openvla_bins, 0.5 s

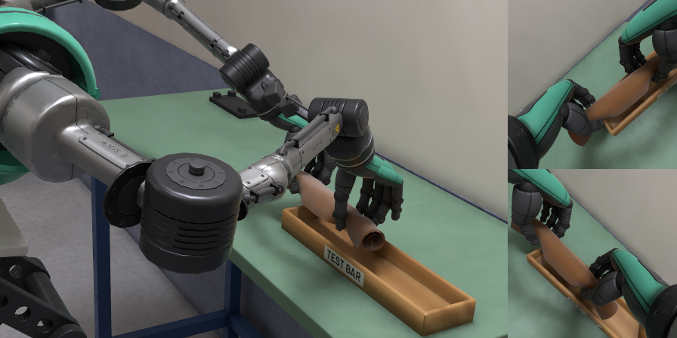R 152 74 1208, -11 89 45, 72 -24 66, 25, tips 19 21 125, 21 64 126, 4 57 128, -13 54 121, -28 89 109. L 93 25 1318, 2 97 25, -97 8 -24, 26, tips 16 -20 125, 21 -63 126, 4 -59 127, -13 -56 122, -27 -56 109. Base. Camera 1427, 5 -93 -36

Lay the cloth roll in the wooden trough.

128 128 128 128 128 128 27 128 128 128 128 128 128 128 128 128 128 128 128 128 128 128 128 128 128 128 128 128 30 128 128 128 128 128 128 128 128 128 128 128 128 128 128 128 128 120 128
